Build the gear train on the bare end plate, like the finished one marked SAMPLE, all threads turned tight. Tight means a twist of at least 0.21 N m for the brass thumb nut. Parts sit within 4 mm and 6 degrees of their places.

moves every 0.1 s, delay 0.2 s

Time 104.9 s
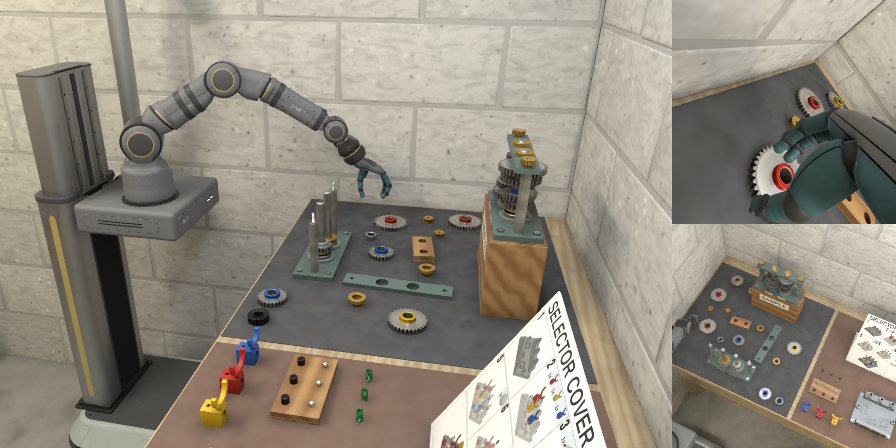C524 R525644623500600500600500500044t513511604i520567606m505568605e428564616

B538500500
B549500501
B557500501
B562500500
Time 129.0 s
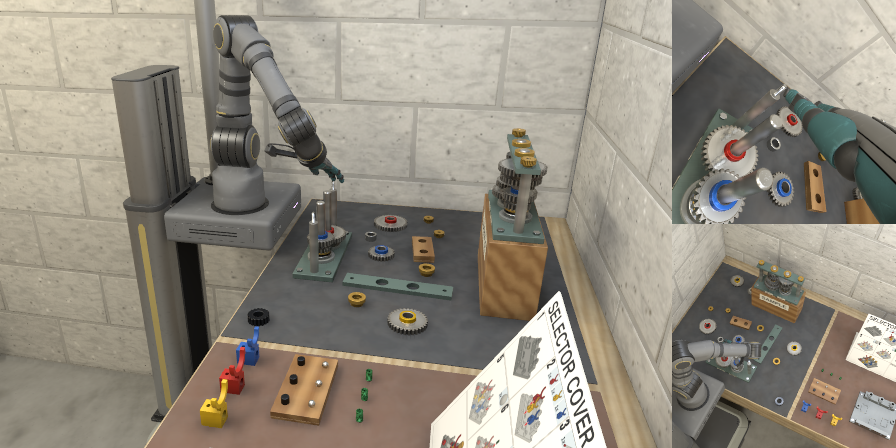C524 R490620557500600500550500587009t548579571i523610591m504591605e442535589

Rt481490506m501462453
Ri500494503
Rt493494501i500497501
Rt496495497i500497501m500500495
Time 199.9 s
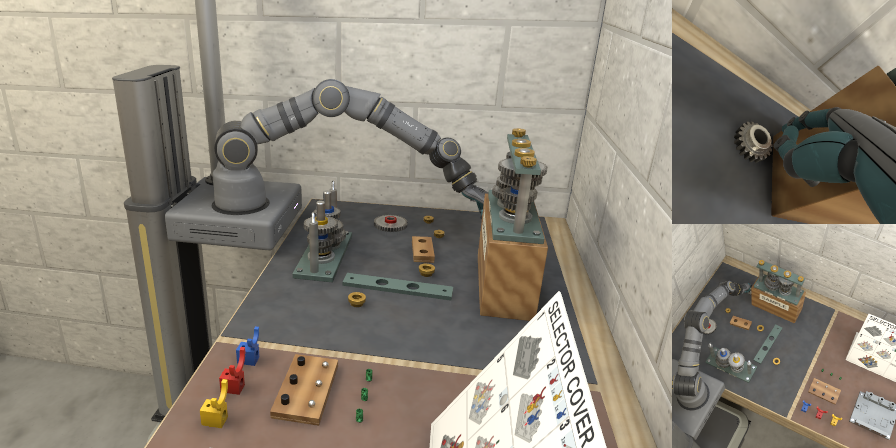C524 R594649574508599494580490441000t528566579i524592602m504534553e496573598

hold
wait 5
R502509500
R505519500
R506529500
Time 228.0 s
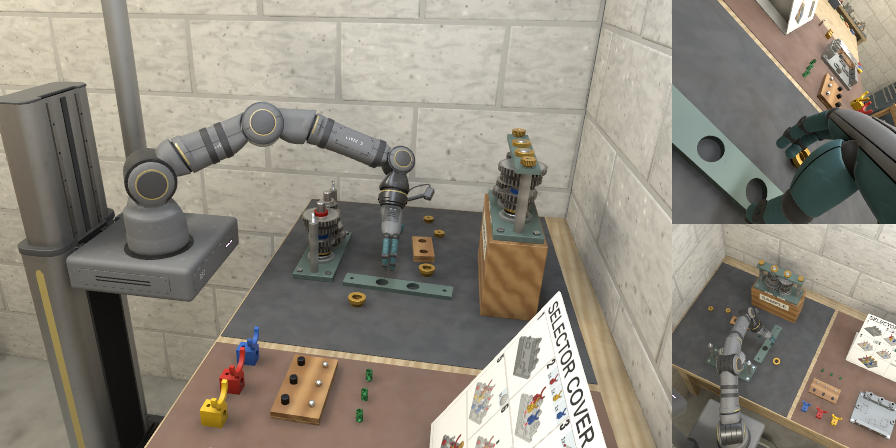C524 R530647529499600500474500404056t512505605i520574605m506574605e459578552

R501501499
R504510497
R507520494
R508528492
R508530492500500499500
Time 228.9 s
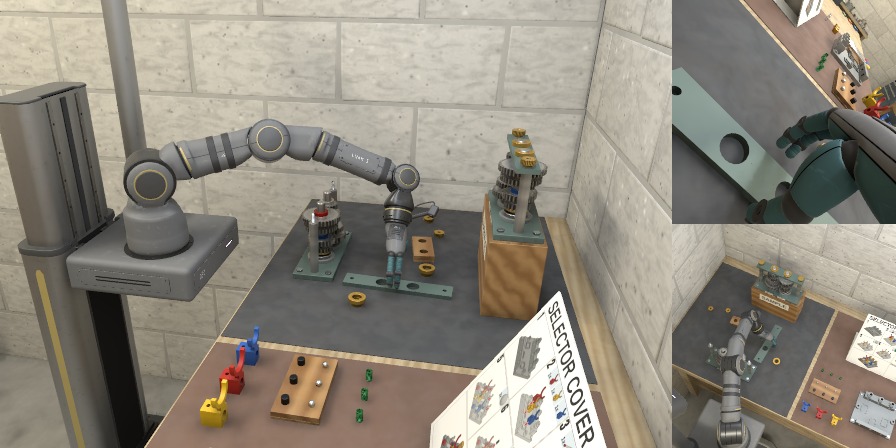C524 R533659527500600500474500404056t512505605i520574605m506574605e463588550

hold
Rt501502500i500497500m500497500
Rt501504500i500495500m500495500
Ri500494500
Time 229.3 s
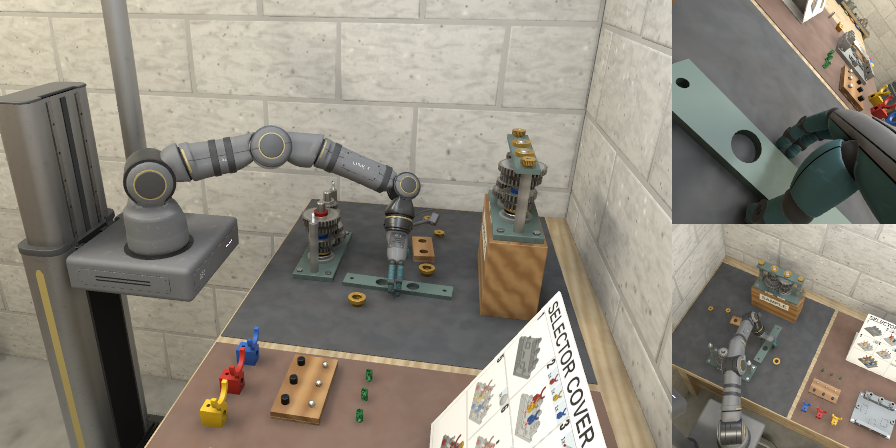C524 R533661526500600500474500404056t512505605i520574605m506574605e463589549

Rt500504500i500495500m500495500
Rt500504500i500495500m500495500
Rt500504500i500495500m500495500
Rt500504500i500495500m500495500
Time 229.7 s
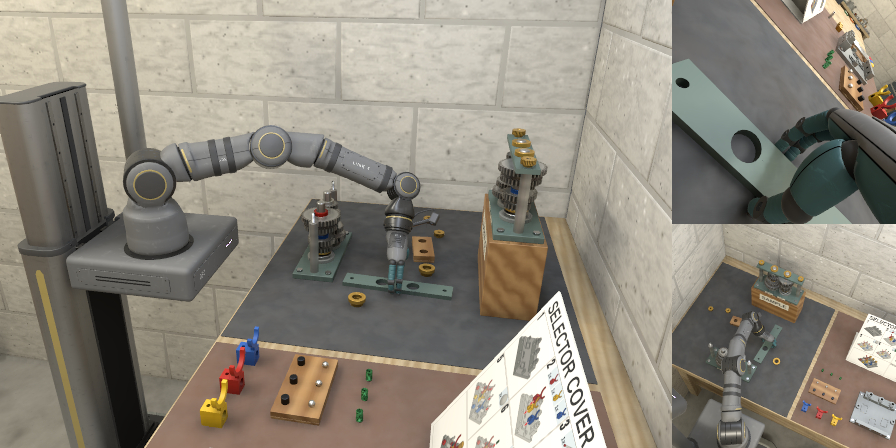C524 R533661526500600500474500404046t513510605i520567605m505568605e463589549

Rt500504500i500501500m500500499
Rt500506499i499497500m500497499
Rt501520496i499490498m500490497
Rt503532490i498482496m499483495
Rt503536488i498480495m499481494
Rt503536487i498479495m499480494
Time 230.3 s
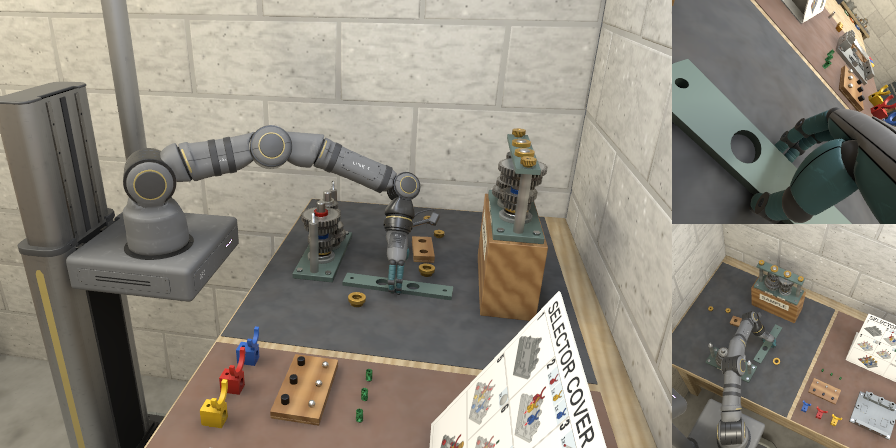C524 R534661526500600500474500404038t513514604i520565605m505565605e463589549

hold
Rt504536487
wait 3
R500491500500497500500
R500481500500494500500
R499469500500488500500
R497462501500482500500
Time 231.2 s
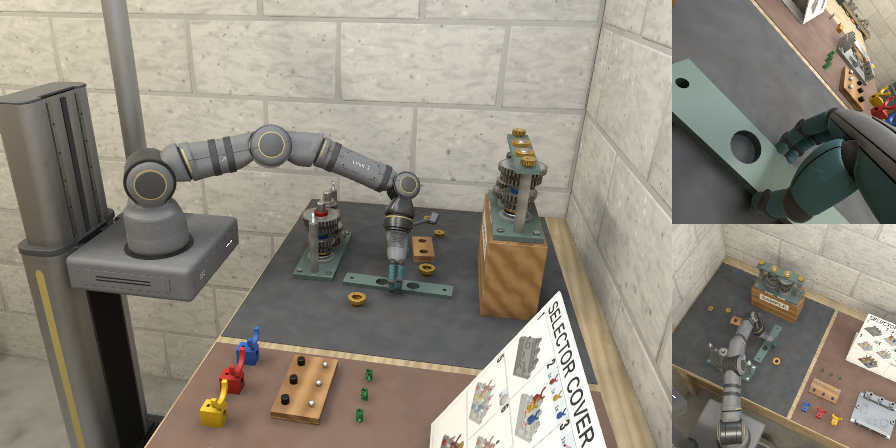C524 R534659527500600500476500403038t513514605i520564605m505564605e463587550

R494458503500478500500
R492457505500477500500
R490457508500476500500
R488459510500476500500
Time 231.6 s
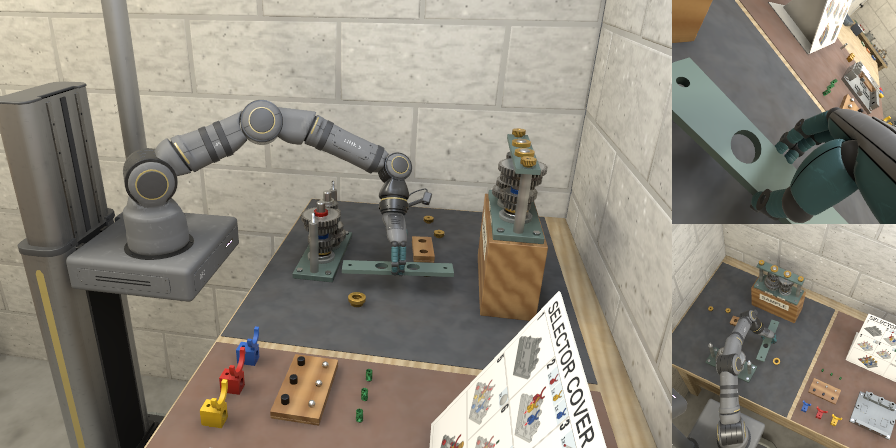C524 R532646528500600500498500400038t513514605i520564605m505564605e456572553

R484461513500476500500
R482463515500476500500
R479466518500476500500
R477469520500476500500
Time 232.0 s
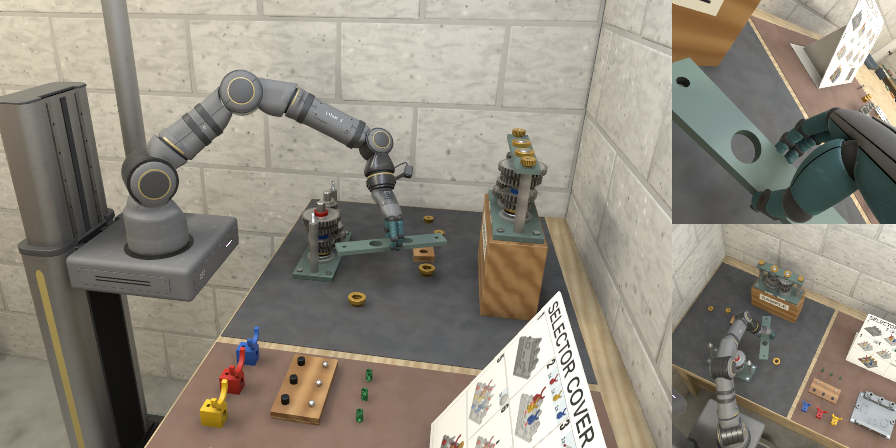C524 R528634532500600500526500403038t513514605i520564605m505564605e445557554

R475472522500476500500
R473475523500476500500
R472478525500476501500
R471481525500476501500
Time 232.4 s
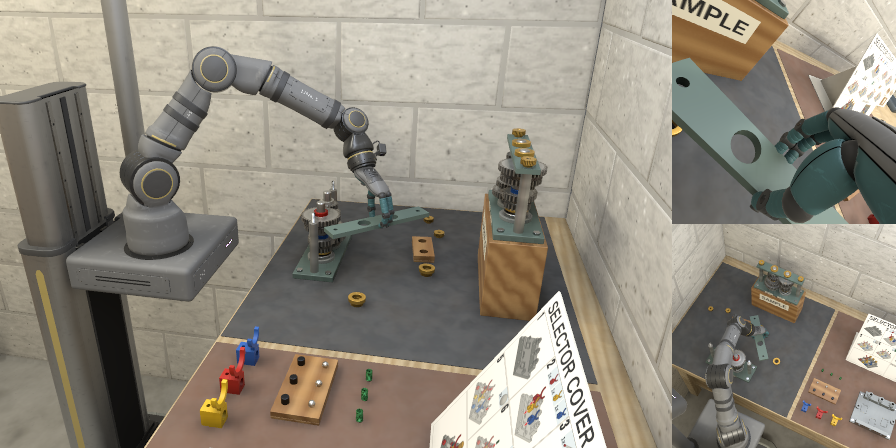C524 R520624539501600500551500414038t513514605i520564605m505564605e432546551

R471483526500476501500
R470485527500476500500t502537486
R470486527500476500500
R469488527500476500500
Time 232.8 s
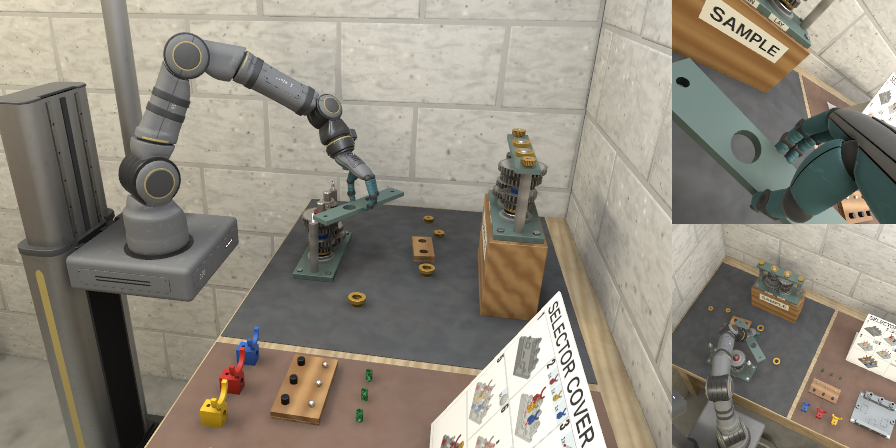C524 R511618548500600500573500432038t513514605i520564605m505564605e420539545

R469490528500476500500
R469492528500476501500
R470496527500477501500
R472502525500478501500
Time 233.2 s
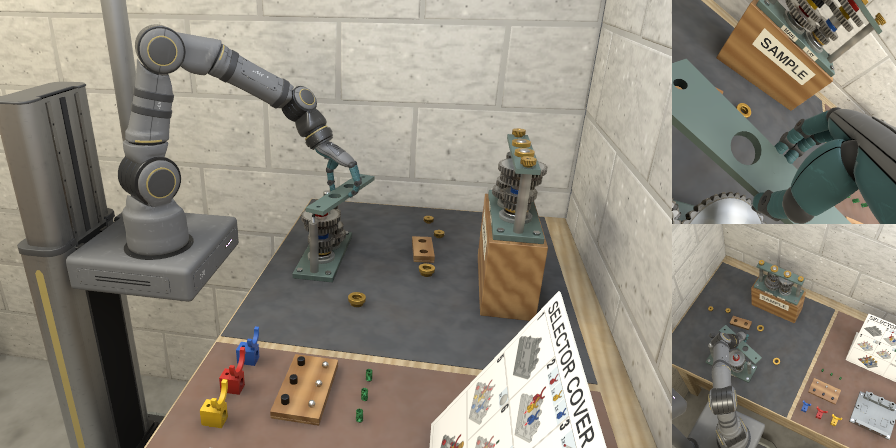C524 R500615557501600500589499454038t512514604i520564605m505564605e410535538

R478508519500481500500
R486512512501485500500
R493510506
hold
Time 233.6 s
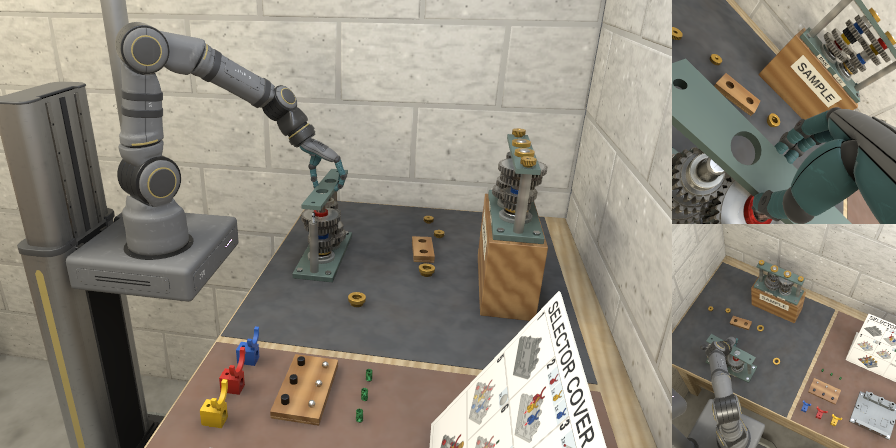C524 R492617565500600499597499476038t512514604i520564605m505564605e405535534

hold
R500499499500499500500
Rt505537486i498481495
hold
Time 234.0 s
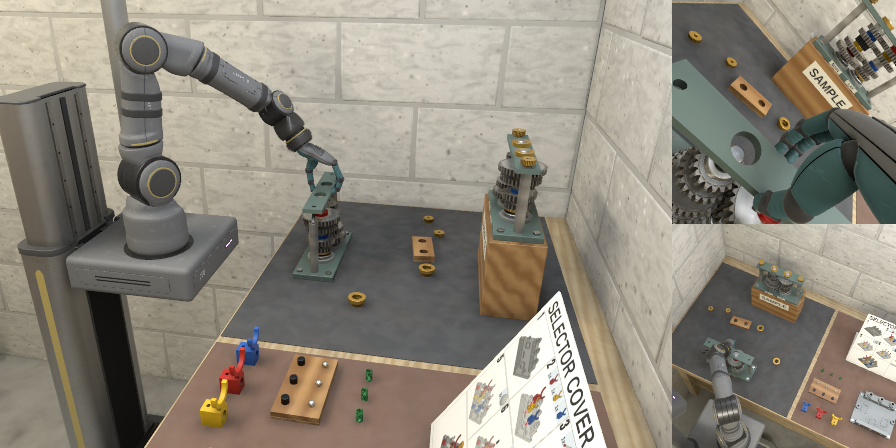C524 R492619565500600500598500479038t512514604i520564605m505564605e405535534

hold
hold
hold
R501499498
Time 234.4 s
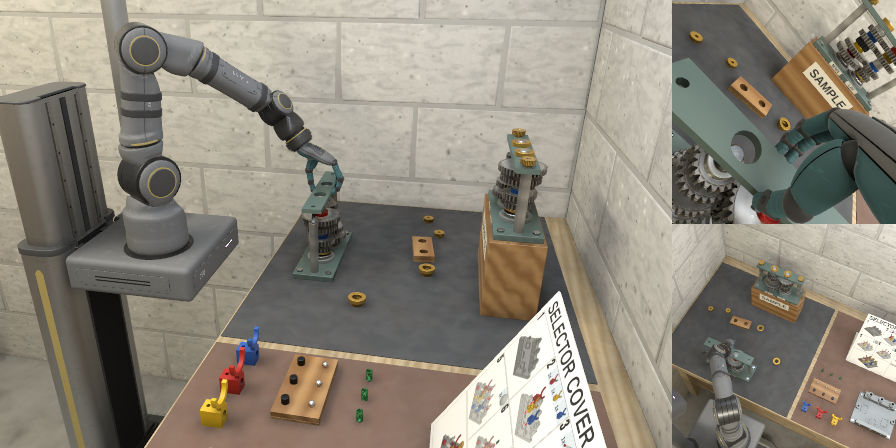C524 R492619565500600500598500480038t513514605i519564605m505564605e405535534

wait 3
R501500499
R501502500499500501500
R501504500
R500505500499500501500
R500506500
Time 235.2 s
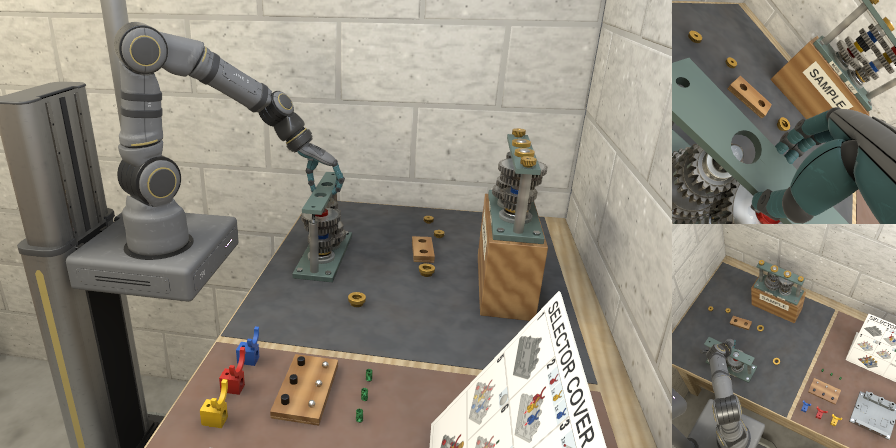C524 R492619565500600499598500480038t513514605i519564605m505564605e406535535

R500507499
R500507499
R500507499
R500506499
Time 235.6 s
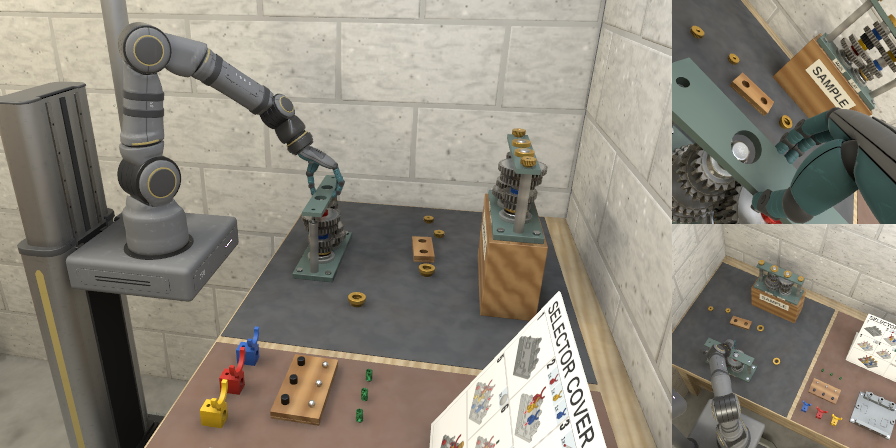C524 R492622565499600499598501480038t513514605i519564605m505564605e407535536

R500506499
R500506499
R500506499
R500507499
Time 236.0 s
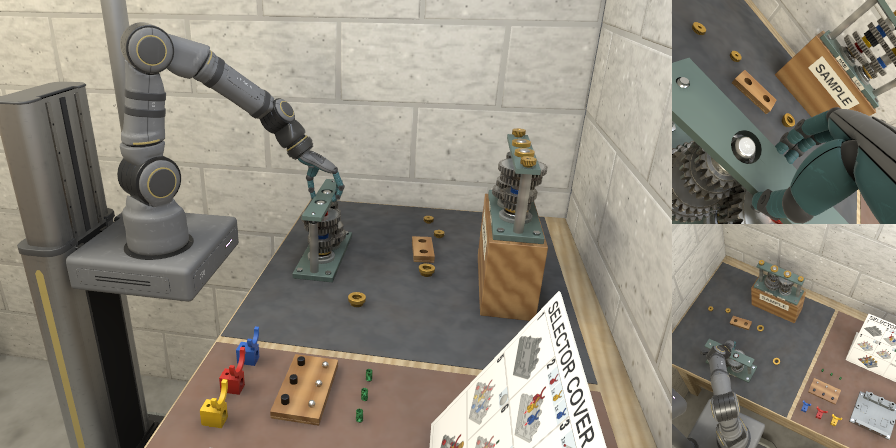C524 R492624565499600499598500480038t513514605i519564605m505564605e408535537

R501506499
R500504499
R500502499
hold
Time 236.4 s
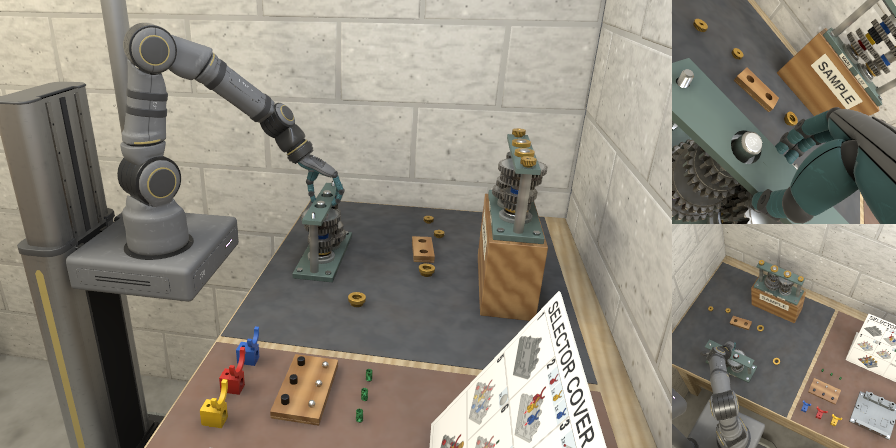C524 R492626565499600499598500480038t513514604i519564605m505564605e409535538

R501499499
hold
hold
hold
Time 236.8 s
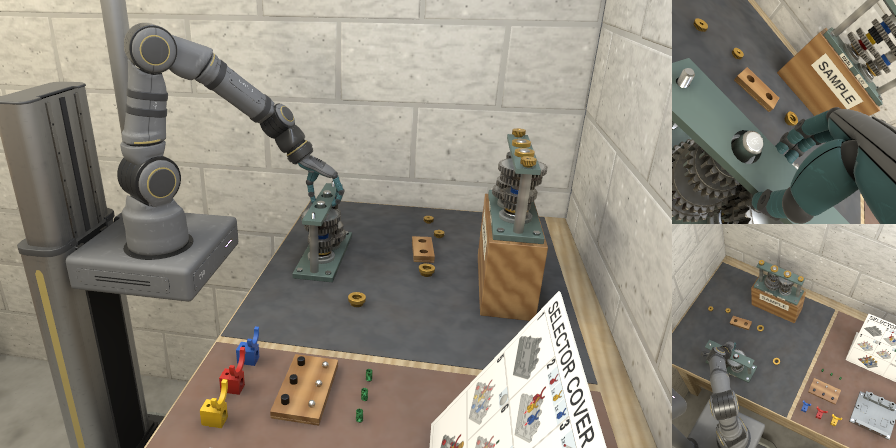C524 R492626565499600499598500480038t513514604i519564605m505564605e409535538

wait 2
R500500499t502525493i500487497m499487496
Rt500506499i500497499m500497499
Rt500499500i500501500m500501500
Rt500499500i499502500m500502500
Rt500499500i499502500m500502500
Rt500499500i500502500m500502500
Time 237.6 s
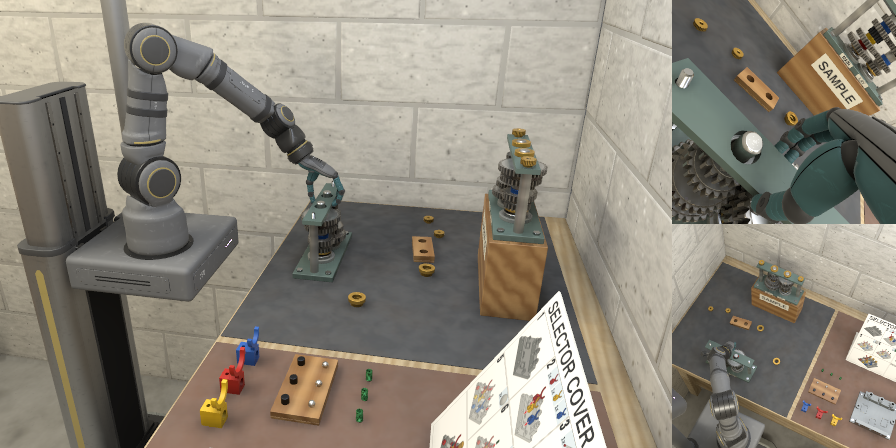C524 R492626565499600499598500480043t512511604i519567605m505567605e409535538

Rt500493500i500506500m500506500
Rt500492500i501508500m500508500
Rt500494500i501506500m500505500
Rt500498500i500502500
R500496499t500501500
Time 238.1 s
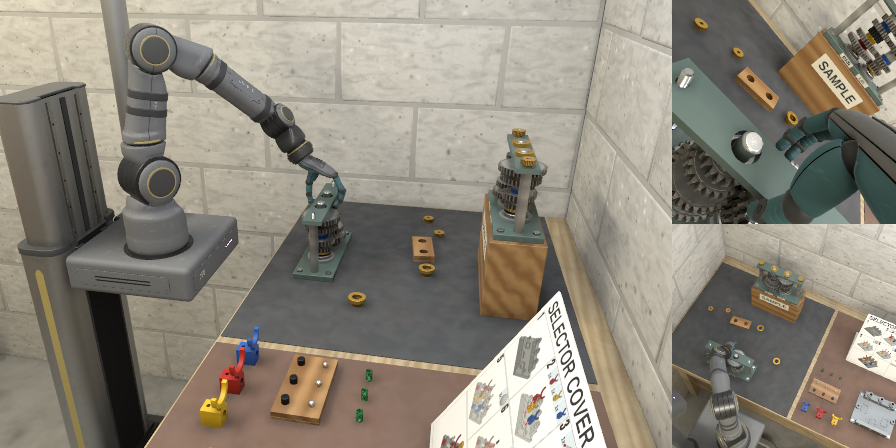C524 R492626565499600499598500480056t512504605i520573605m505573605e409535538

R500487499500501500500
R502477494500503500500t500504500i500496500m500496500
R505474480500507500500t501506500m500497499
R509477464500510500500t500501500i500499500m500499500
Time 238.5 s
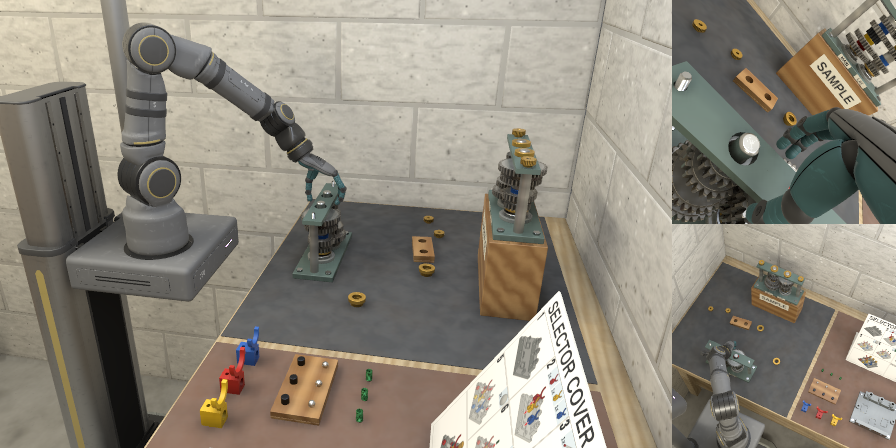C524 R492623565499600499598500479055t512505604i520573605m505573605e407535536

R513486448500514500500t500504500i500498500m500498500
R516494438500516500500t500501500i500499500m500499500
R518502432500517500500t500501500
R518508430500517500500
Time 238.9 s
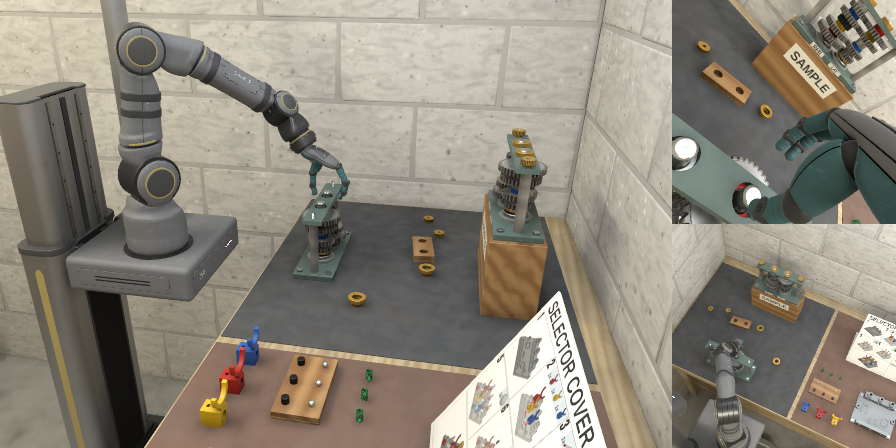C524 R495617551499600499594500465048t513509605i520570605m505570605e405535533

R518513430500517500500
R516520432500517500500
R516528436500517499500
R514537443499517499500
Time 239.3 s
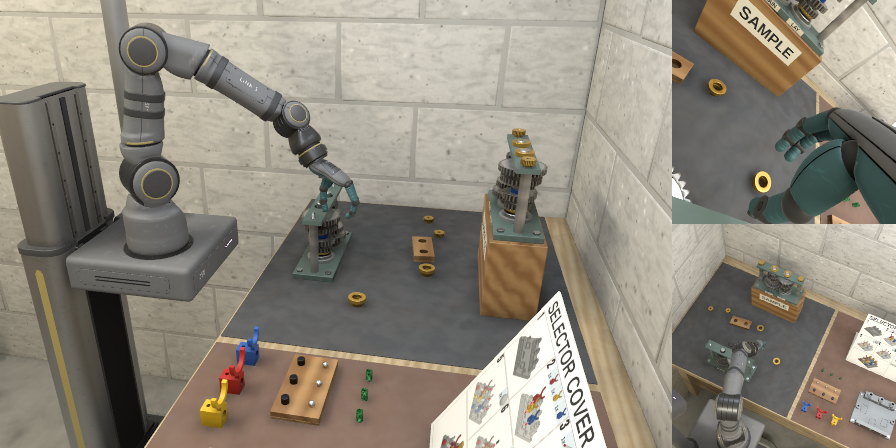C524 R501621528499600500585501448048t513509605i520569605m505569605e410535534

R511548453499517499500
R509552465499516499500
R505549477500514499500e544521525
R503539488500510500500e533519523
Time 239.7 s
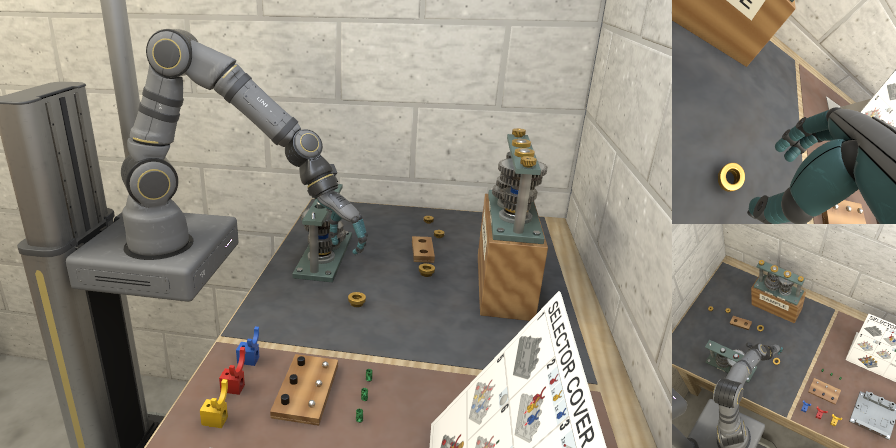C524 R505637511499600499572500431048t513509605i520569605m505569605e424539540

R501523495
hold
hold
hold
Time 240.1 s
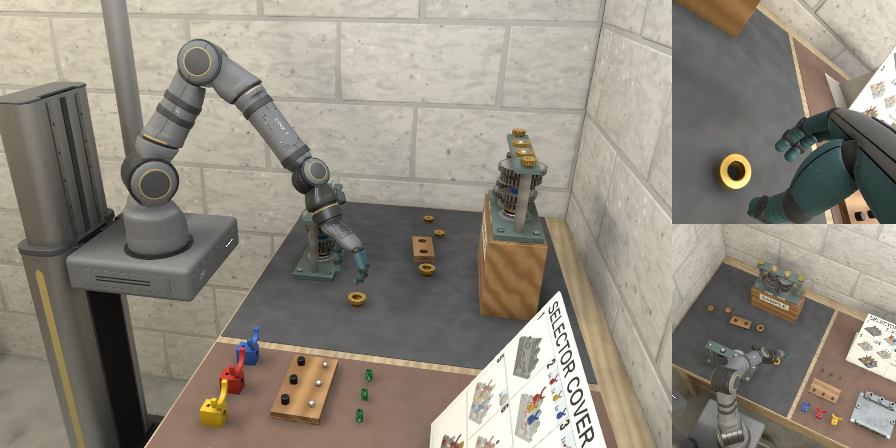C524 R506645509499600500567500426048t513509605i520569605m505569605e433544545

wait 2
R503507500
R506515501500501499500
R509524502
R511528502
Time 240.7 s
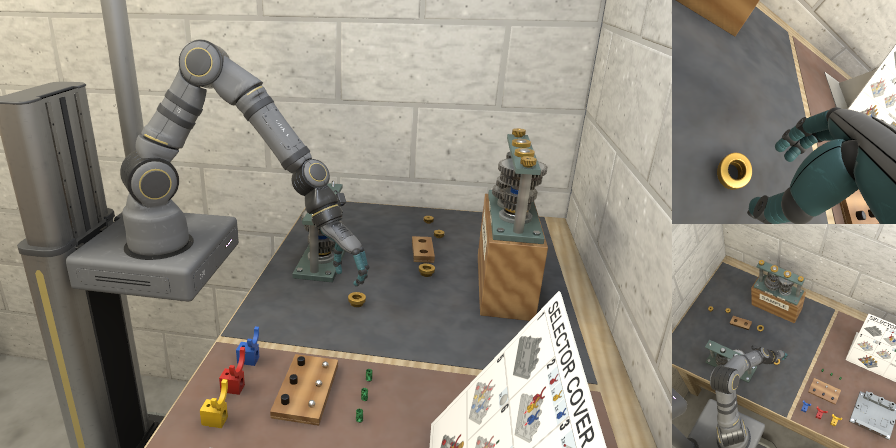C524 R506646509499600500567500426048t513509605i520569605m505569605e434546547

R509526502
R506522501
R504517501
R503513500
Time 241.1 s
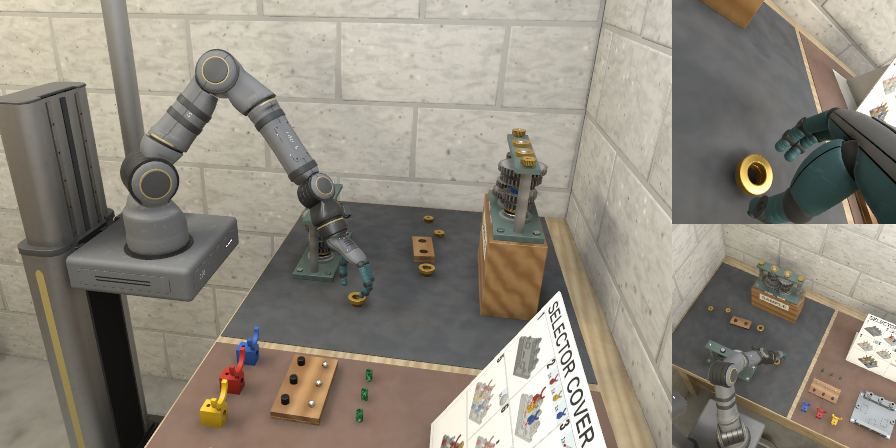C524 R509655510500600499567500425048t513509605i520569605m505569605e441552551

R502509499
hold
hold
Rt500502500i500497500m500498500
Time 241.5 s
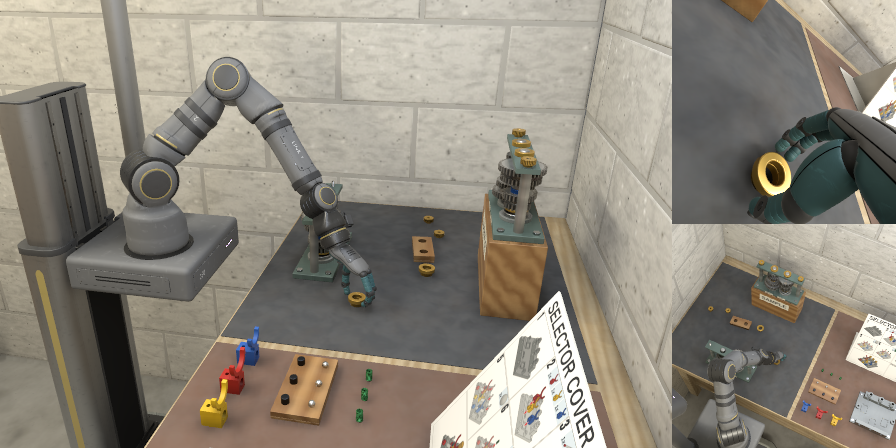C524 R510659510500600499567500426048t513509605i520569605m505569605e444555553

R500499500501500500500t500505500i500495500m500495500
hold
Rt500504500i500495500m500495500
R500500499t500504500i500495500m500495500
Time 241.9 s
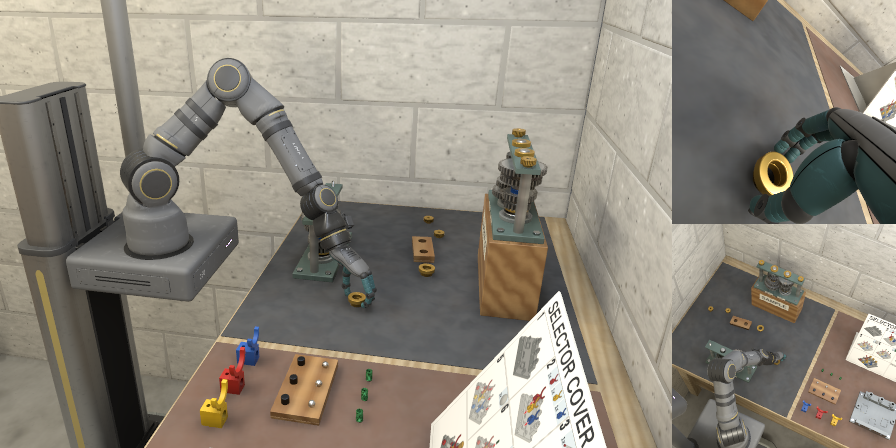C524 R510659510500600500567500425040t513513605i520566605m505566605e444555552

Rt500504500m500495500
Rt500504500i500495500m500495500
Rt500505499i500498499m500498499
Rt501517497i499493499m500494498
Rt502528492i499488497m500489496
Rt503529491i499487497m500487496
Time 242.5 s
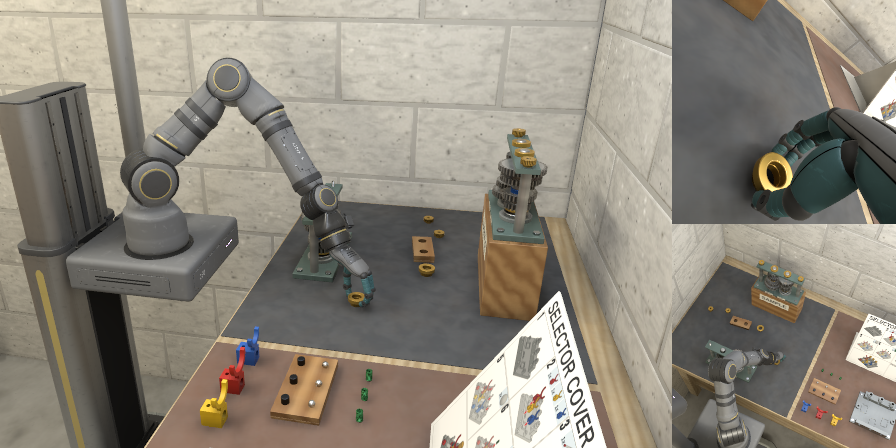C524 R510659510500600500567500425031t513518604i520561605m505561605e444555552

Rt503529490i499484496m500485495
Ri498484496
Rm499484495
hold
hold
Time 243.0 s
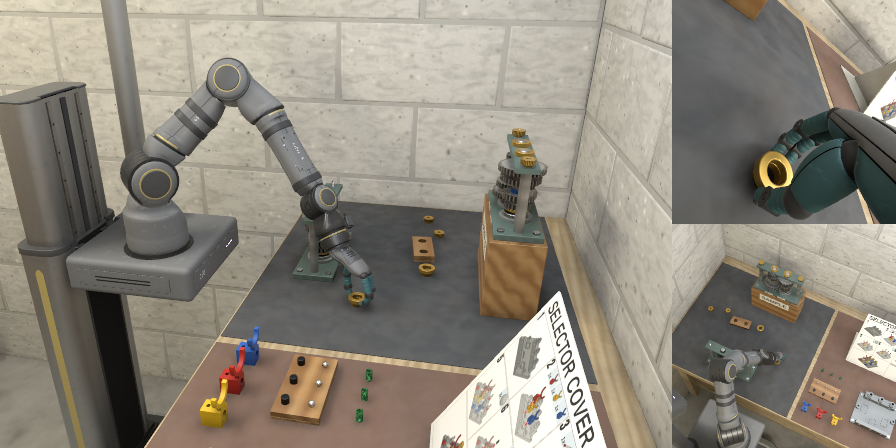C524 R510659510500600500567500426031t513518605i520561605m505561605e444555552

R500488500
R500475500
R498457503
R496445507
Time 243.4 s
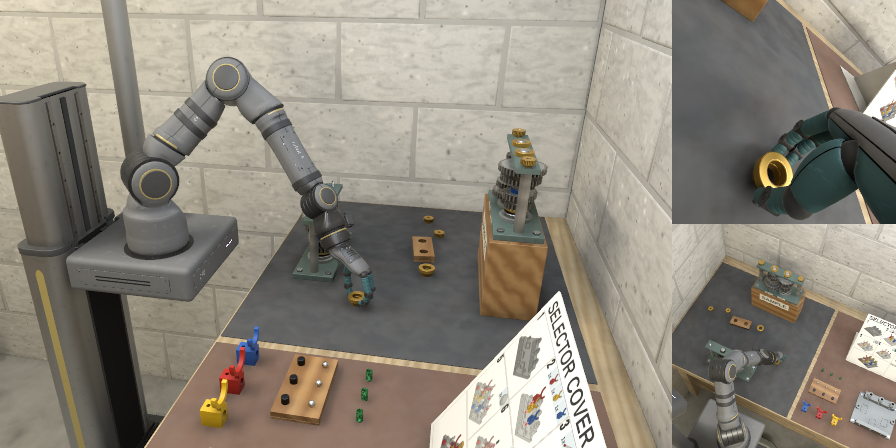C524 R510656510500600500567500425031t513518605i520561605m504561605e442553551

R493438513
R490438520
R487442530
R483447538
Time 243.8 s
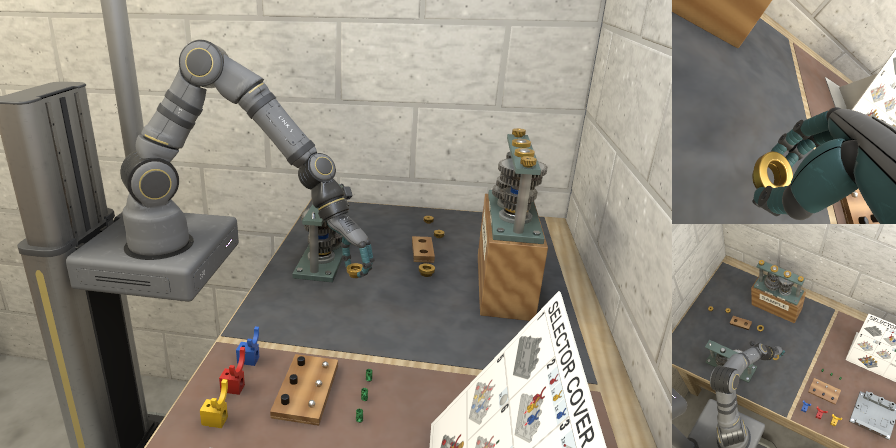C524 R508638514501600500567500425031t513518605i520561605m504561605e429542544

R479455546
R477463552
R475470557
R475476559
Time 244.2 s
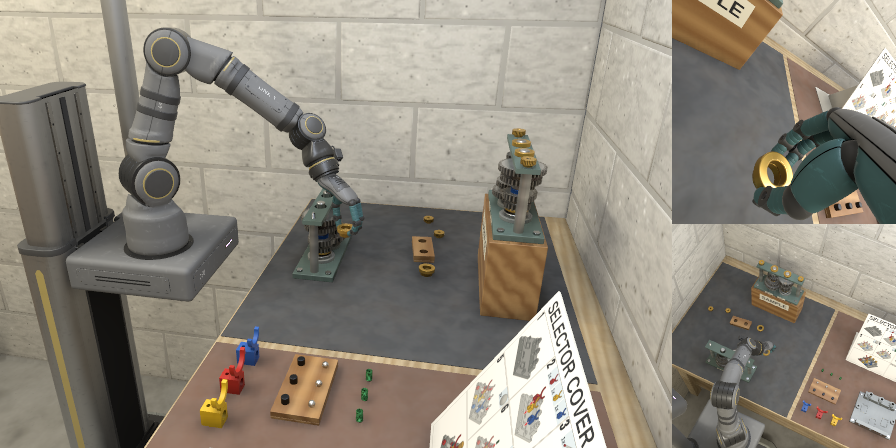C524 R502622528501600500567500426031t513518605i520561605m504561605e414536539

R474481559
R475485557
R479492548
R485499535
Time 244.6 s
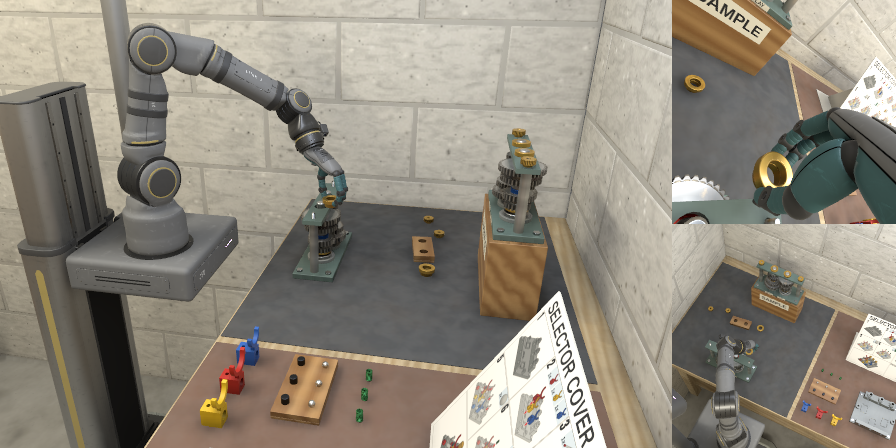C524 R494615547501600500567500426031t513518605i520561605m504560605e409535537

R492502520
R496502509
hold
hold
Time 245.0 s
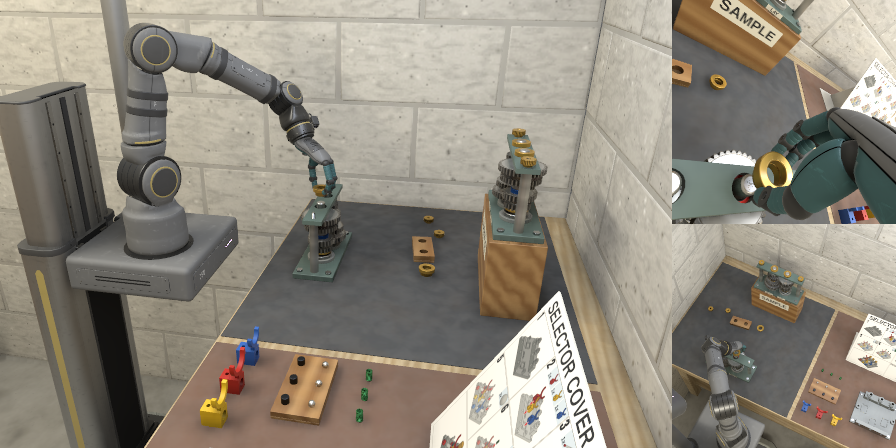C524 R490615557500600500567500425031t513518605i520561605m504560605e408535538

Rt501529490
hold
R501503499
R501509499
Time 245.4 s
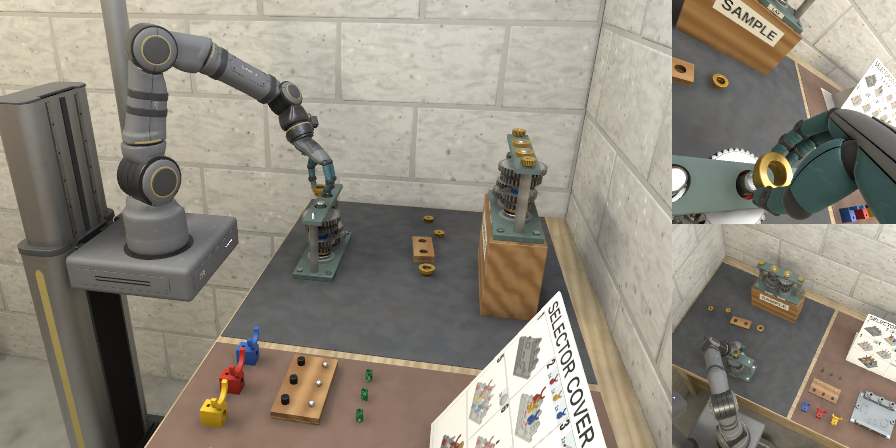C524 R490615557500600500567500425031t513518605i520561605m504561605e408535538

R501512499
R501513499
R500511498
R500510498
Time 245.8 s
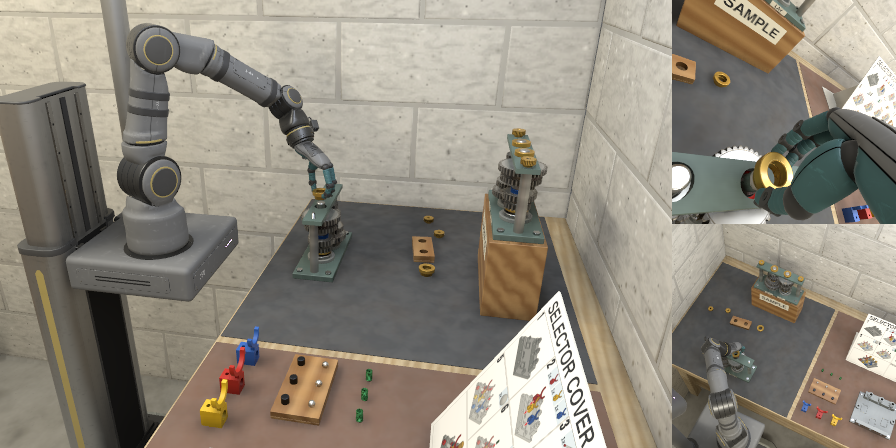C524 R490619557500600500567500425031t512518605i520561605m504561605e410536540

R500509499
R500510499
R500508499
R500505499
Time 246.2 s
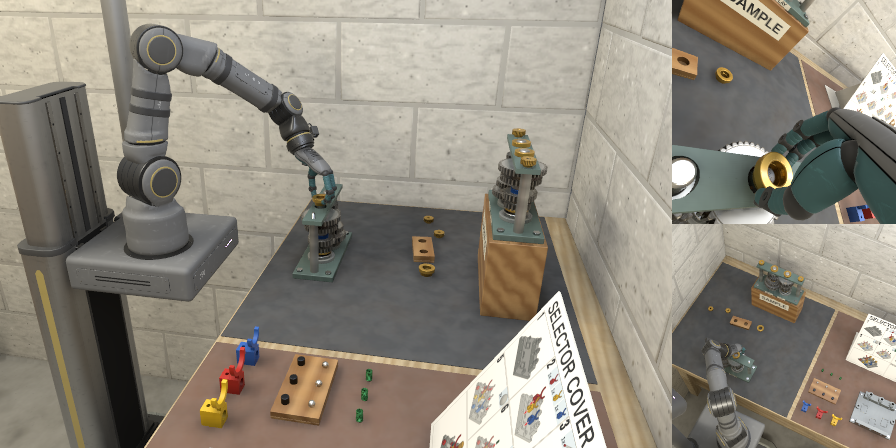C524 R490622557500600500567500425031t512518605i520561605m504561605e411536541

hold
hold
R500500499
hold
hold
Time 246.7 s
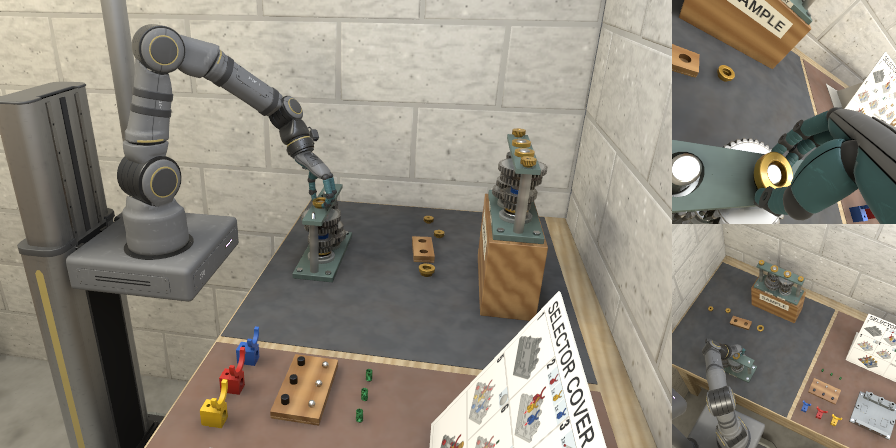C524 R490623557500600500567500426031t512518605i520561605m504561605e411536541

R500501499
R500502499
hold
R501502499t502522493i498488497m500488496
Rt501508499i499496500m500496499
Rt500499500i500501500m500501500
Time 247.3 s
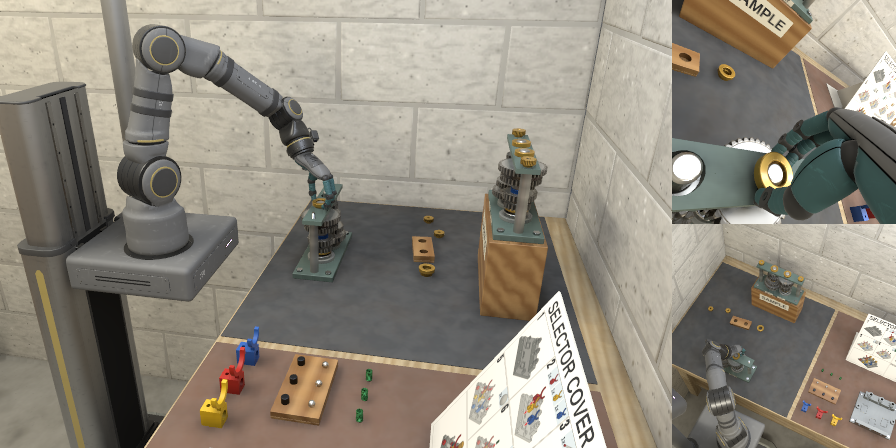C524 R490624557500600500567500425031t512518605i520561605m504561605e411536542

R500501499t500499500i500501500
Rt500499500i500502500m500502500
Rt500498500i500502500m500503500
Rt500494500i500506500m500506500
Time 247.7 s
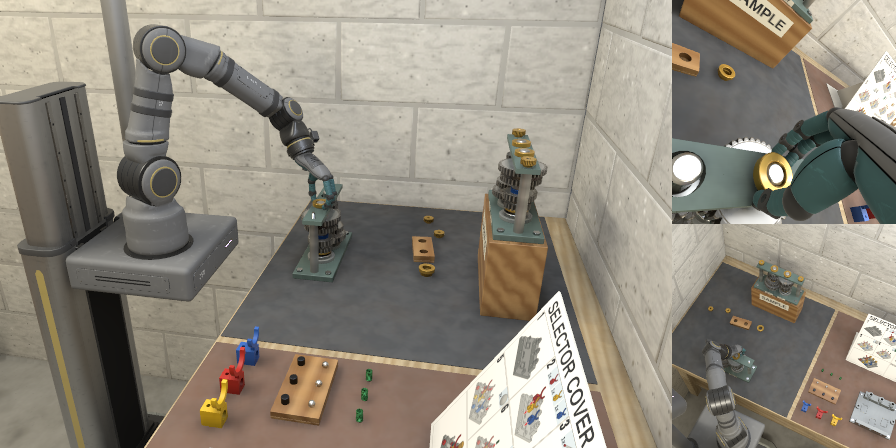C524 R490624557500600500567500425034t513515605i520562605m504562605e412536542

Rt500492500i500507500m501509500
Rt500492500i500505500m501509500
Rt500496500i500501500m501508500
R501499499t500500499
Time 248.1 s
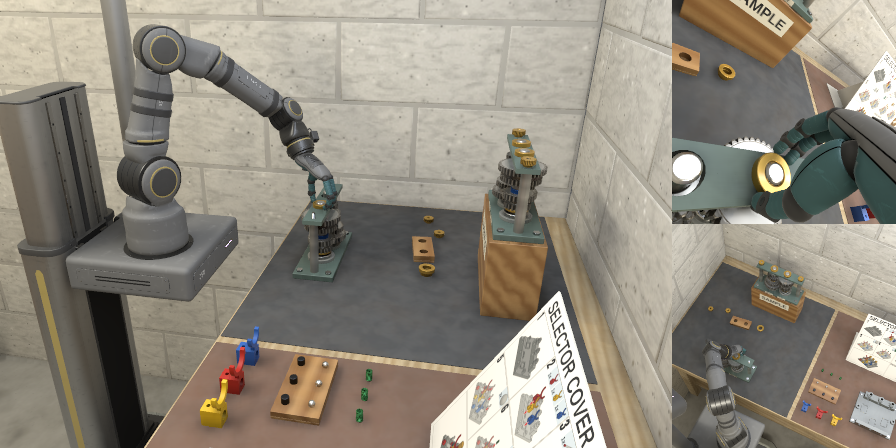C524 R490624557500600500567500425045t513510605i520568605m505567605e412536542

R502490499t500502500
R505482498t500501500i500501500m501501501
R516480494m500498500
R530485490m500496500
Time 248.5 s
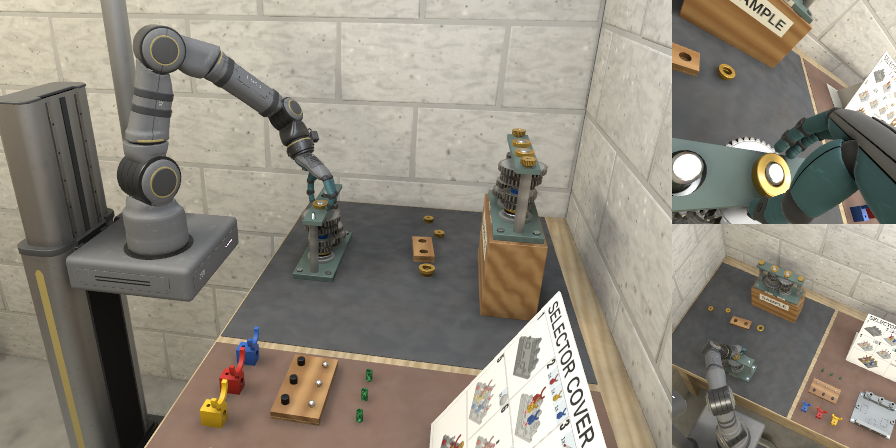C524 R490622557500600500567500426050t513509604i520568605m505574605e411536541

R546497486
R556507484
R562516482500497500500
R564521481500494499500
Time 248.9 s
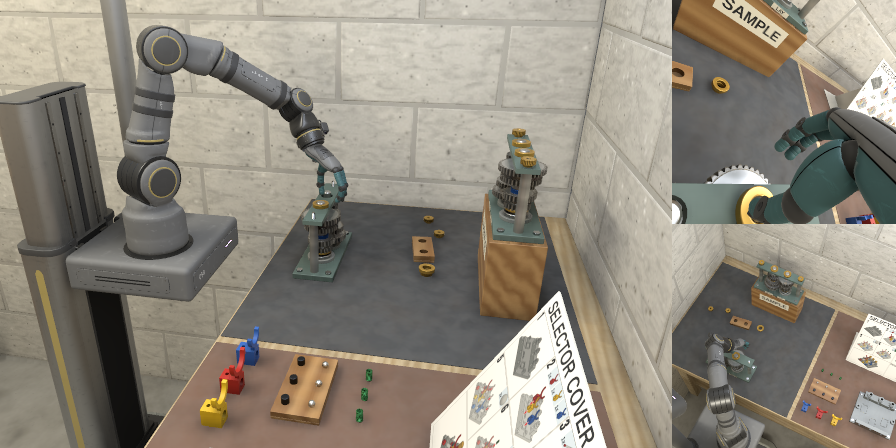C524 R500619554500600500567500425048t513509604i520569605m506570605e417538545

R564524481500489499500
R563526481500485499500
R562529481500482499500
R560531481500481499500
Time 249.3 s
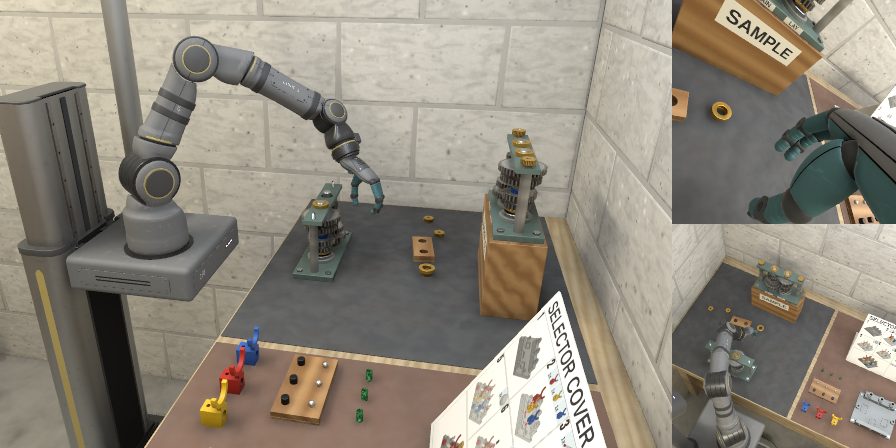C524 R521625548499600500572500431048t513509604i520570605m506570605e433546551

R557535483500480499500
R551537484500481499500
R539536488501484499500
R525531492501488499500
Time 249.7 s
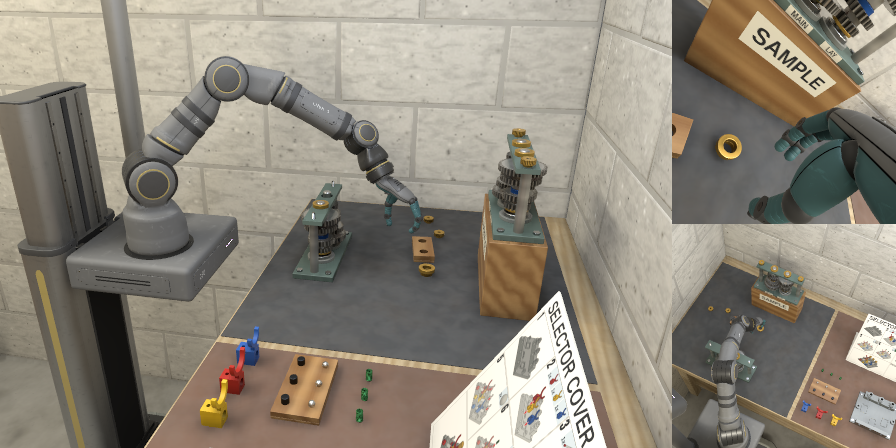C524 R541636542499600499585500447048t513509604i520570605m506570605e448557547

R513520496501492499500
R505510498
hold
hold
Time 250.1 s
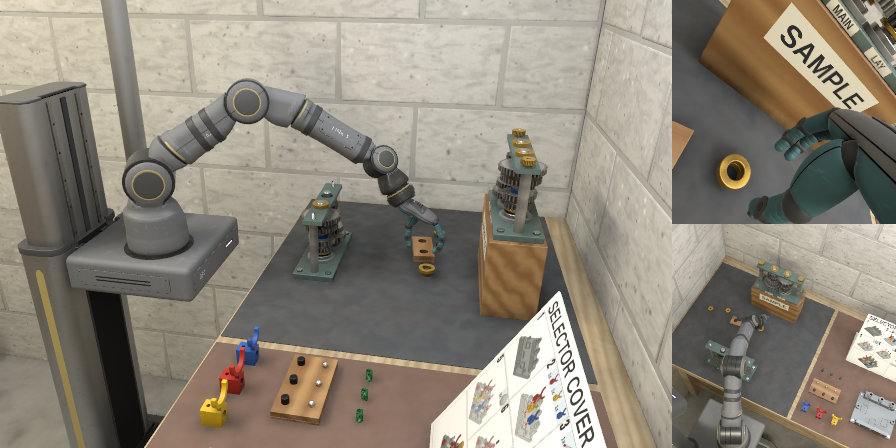C524 R549645540500600500591500460048t513509604i520570605m506570605e454563544

hold
R503510502
R506521504
R508530506
